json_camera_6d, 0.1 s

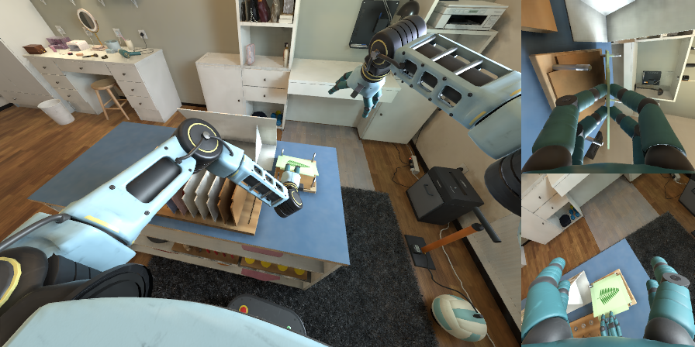R 292 -241 554, 14 5 99, 76 64 -14, 112, tips 19 -66 131, 19 66 131, -19 66 131, -19 -66 131. L 123 -9 709, 19 -45 87, 15 -87 -48, 0, tips 19 7 131, 19 -6 130, -19 -6 131, -19 7 131. Base. Head 17 50. Camera 1424, 0 -64 -76
{"right": {"position": [0.292, -0.241, 0.554], "rotation": [0.634, -0.771, -0.056, 0.760, 0.635, -0.141], "gripper": 0.112, "thumb": [0.019, -0.066, 0.131], "index": [0.019, 0.066, 0.131], "middle": [-0.019, 0.066, 0.131], "ring": [-0.019, -0.066, 0.131]}, "left": {"position": [0.123, -0.009, 0.709], "rotation": [-0.969, -0.228, 0.099, 0.155, -0.866, -0.476], "gripper": 0.000, "thumb": [0.019, 0.007, 0.131], "index": [0.019, -0.006, 0.130], "middle": [-0.019, -0.006, 0.131], "ring": [-0.019, 0.007, 0.131]}, "base": [0.000, 0.000, 0.000], "head": [0.295, 0.866]}

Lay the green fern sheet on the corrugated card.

{"right": {"position": [0.292, -0.241, 0.554], "rotation": [0.634, -0.772, -0.056, 0.760, 0.634, -0.141], "gripper": 0.112, "thumb": [0.019, -0.066, 0.131], "index": [0.019, 0.066, 0.131], "middle": [-0.019, 0.066, 0.131], "ring": [-0.019, -0.066, 0.131]}, "left": {"position": [0.123, 0.001, 0.718], "rotation": [-0.969, -0.228, 0.100, 0.155, -0.866, -0.475], "gripper": 0.000, "thumb": [0.019, -0.006, 0.125], "index": [0.019, 0.015, 0.117], "middle": [-0.019, 0.017, 0.118], "ring": [-0.019, -0.015, 0.118]}, "base": [0.000, 0.000, 0.000], "head": [0.295, 0.866]}
